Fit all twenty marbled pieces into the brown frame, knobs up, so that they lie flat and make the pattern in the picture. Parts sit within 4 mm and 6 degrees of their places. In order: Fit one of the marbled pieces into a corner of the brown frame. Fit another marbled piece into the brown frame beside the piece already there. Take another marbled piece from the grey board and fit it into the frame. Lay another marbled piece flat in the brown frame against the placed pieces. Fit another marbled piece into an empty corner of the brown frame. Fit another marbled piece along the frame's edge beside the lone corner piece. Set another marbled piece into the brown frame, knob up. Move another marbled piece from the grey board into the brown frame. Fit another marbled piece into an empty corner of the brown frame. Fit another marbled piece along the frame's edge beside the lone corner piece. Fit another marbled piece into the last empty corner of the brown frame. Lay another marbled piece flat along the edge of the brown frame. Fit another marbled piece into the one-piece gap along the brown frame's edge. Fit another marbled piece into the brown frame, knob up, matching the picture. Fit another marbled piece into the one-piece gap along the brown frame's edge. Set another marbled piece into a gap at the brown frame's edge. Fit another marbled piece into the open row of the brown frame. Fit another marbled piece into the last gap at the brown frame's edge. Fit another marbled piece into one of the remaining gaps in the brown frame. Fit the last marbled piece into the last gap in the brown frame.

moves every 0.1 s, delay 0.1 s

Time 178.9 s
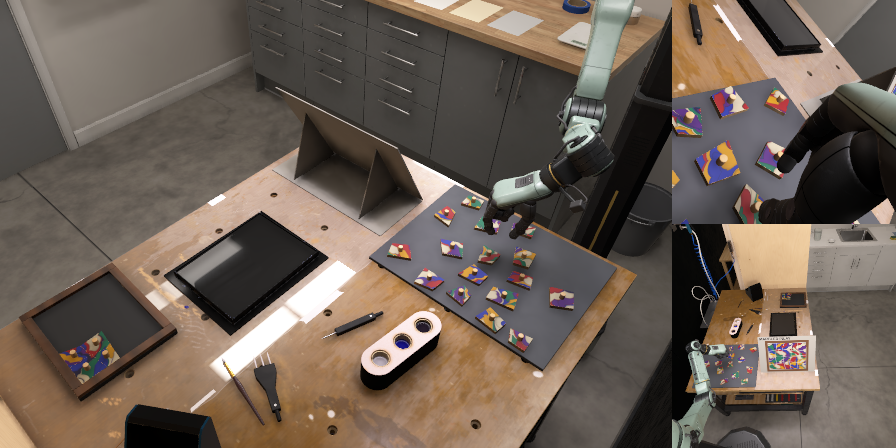C544 R603729471499600501403499525017t519531649i520582650m508553589r487548580e661695546

R547512458
R548514461499499500500
R545517466499498500500
R539520473
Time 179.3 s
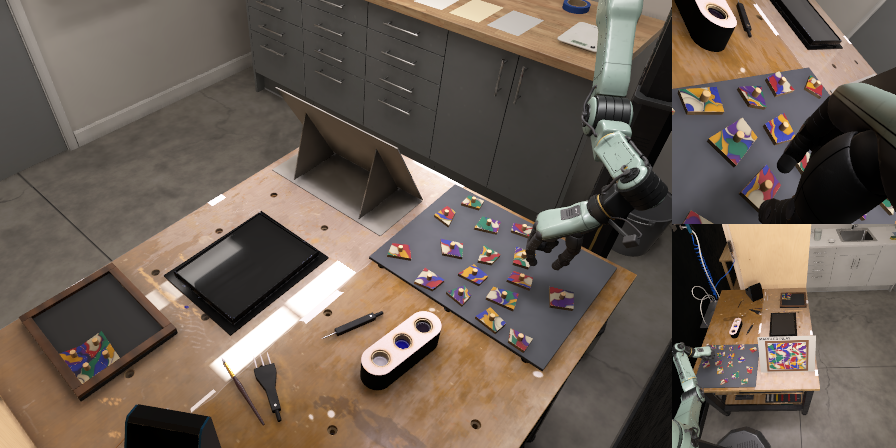C544 R624736454499600501403499523017t519531649i520582650m508553589r487548580e670687535

R525521483499499499500
R512520492
R504513498
hold
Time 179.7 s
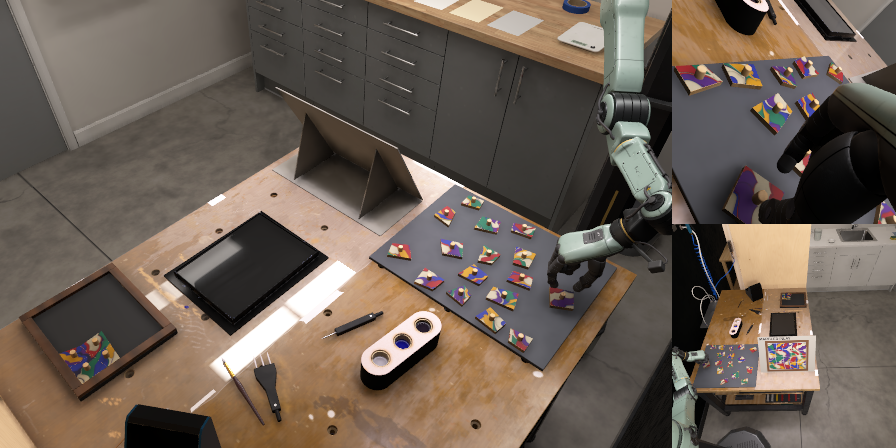C544 R632744449500600500403500523017t519531649i520582650m508553589r487548580e673683531

hold
hold
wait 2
R499500500
hold
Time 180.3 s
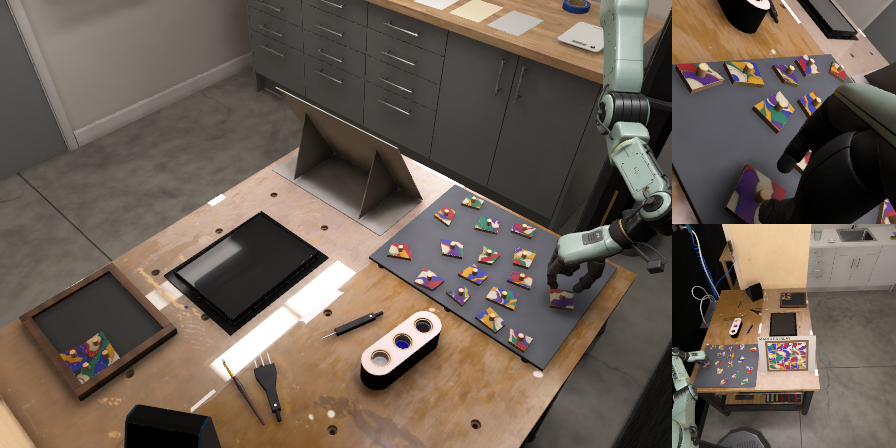C544 R631744449500600500403500522017t519531649i520582650m508553589r487548580e673684532

hold
R500505500t500503500i499499500
R501511501t500507500i500496500
R501513501
R500511500t500506500i500496500
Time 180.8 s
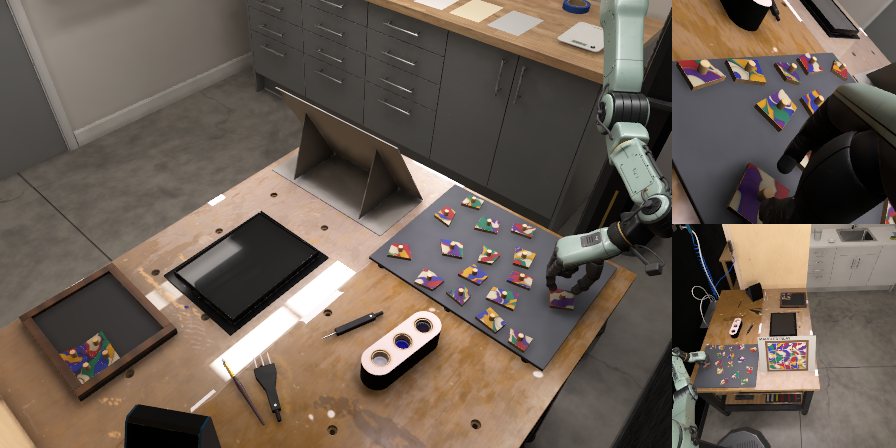C544 R632747449500600500403500522012t519535649i520580650m508553589r487548580e673683532

R500508500t500505499i500496500
R500505500t500505499i500496500
Rt500505500i501495500
Rt500503500i501495500
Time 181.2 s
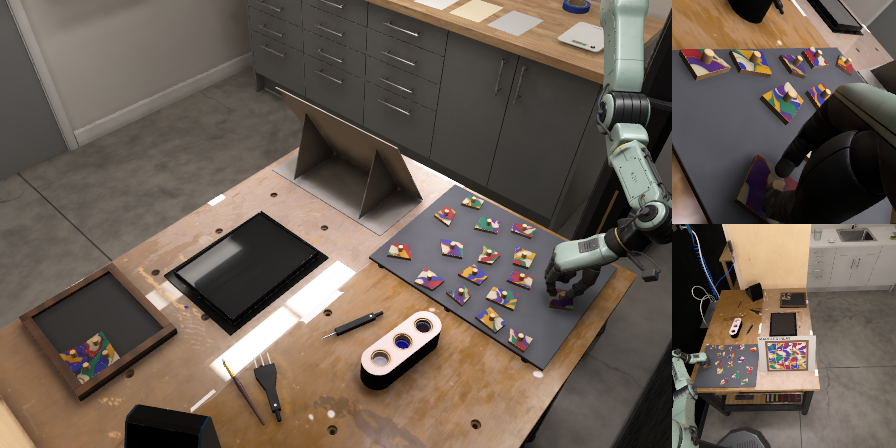C544 R632750449500600500403500522003t519541648i521575650m508553589r487548580e673683531

Rt500503500i501495500
Rt500504500i499500500
Rt500501499i500499499r500500499
R500499501m500500498r500500498
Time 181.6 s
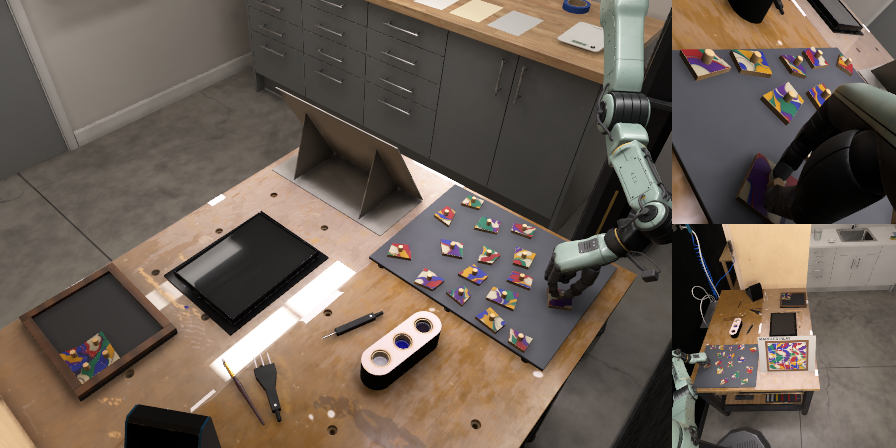C544 R631750449500600500403500522000t519544649i521573650m508553589r487548580e673683531

R500495501
R500489500t500501500m500499498r500500498
R500481500i500499500m500499498
R500477500
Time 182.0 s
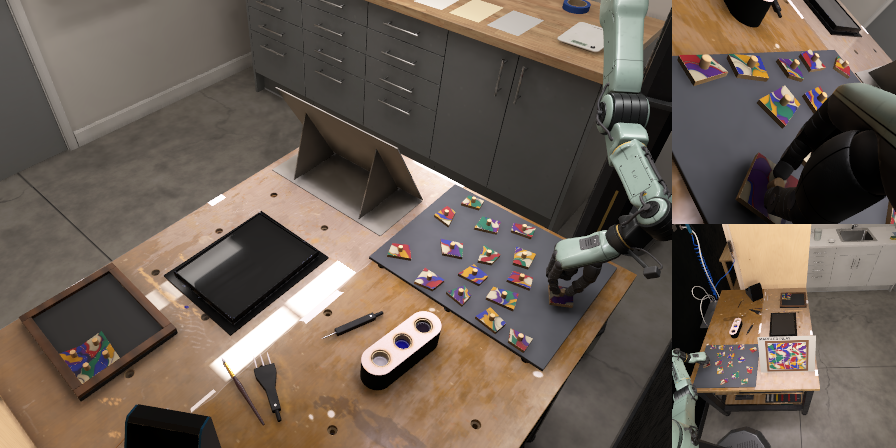C544 R631745449500600500403500522000t519543648i521572650m508552587r487548577e673684532

R500485500
hold
hold
R496491502500499500500
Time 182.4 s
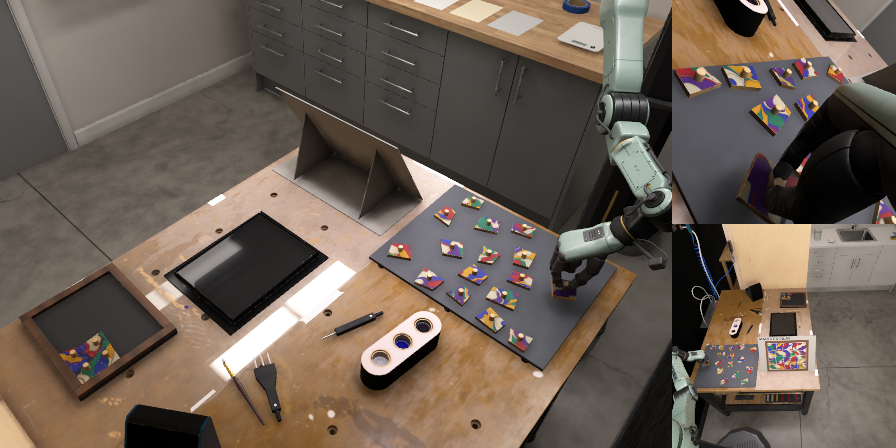C544 R631742449500600500403500522000t519543649i521572650m508552586r487548577e673684532

R490482506500498500500
R480480513500497500500
R470480520500496500500
R459480527500494500500
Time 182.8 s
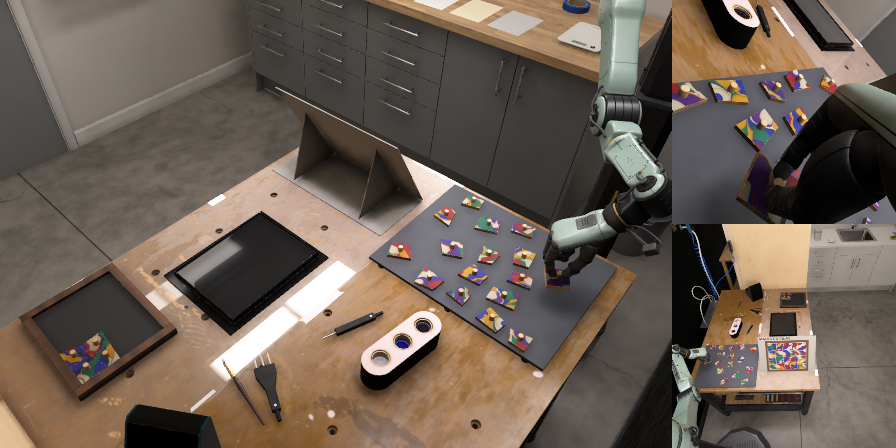C544 R623733454500600500402500518000t519543649i521572650m508552586r487548577e669689537

R453481533501492500500
R451483538501492500500
R452485540500492500500
R454487543500492500500
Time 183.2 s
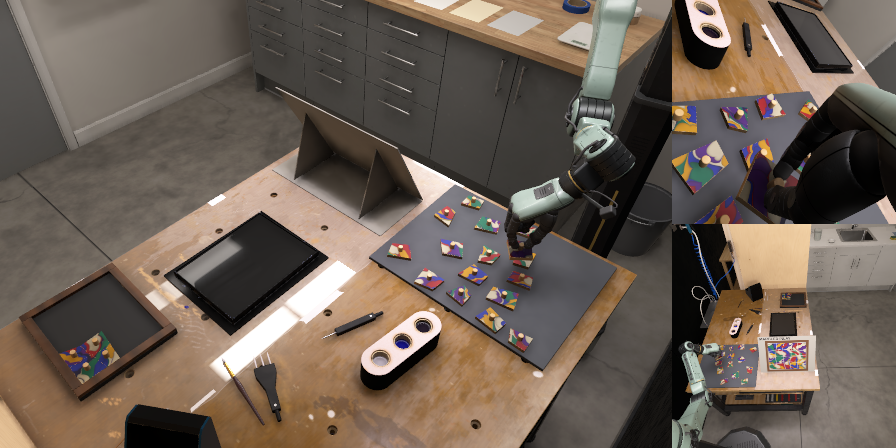C544 R601725471500600500400500505000t519543649i521572650m508552586r487548577e660698549

R456489545500492500500
R458490546500492501500
R460490548501491501500
R462491551501491500500
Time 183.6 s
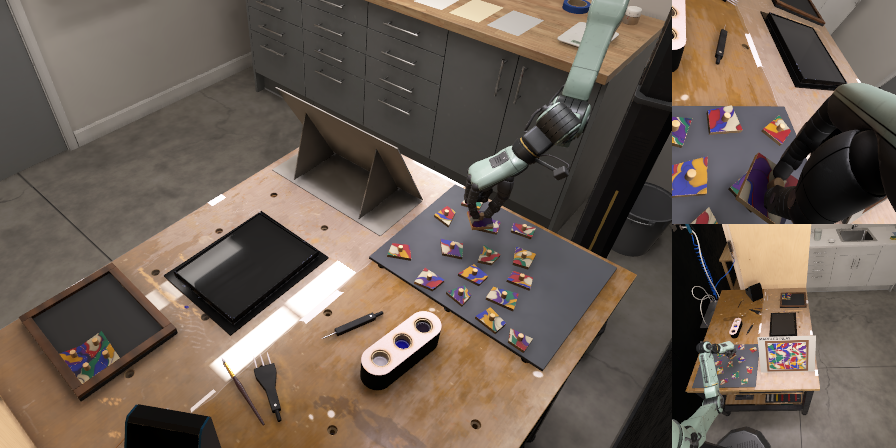C544 R582720491500600500400500491000t519543649i521572650m508552586r487548577e652704562

R464491553500492500500
R467491554500492501500
R470492556500491501500
R473493557500491500500
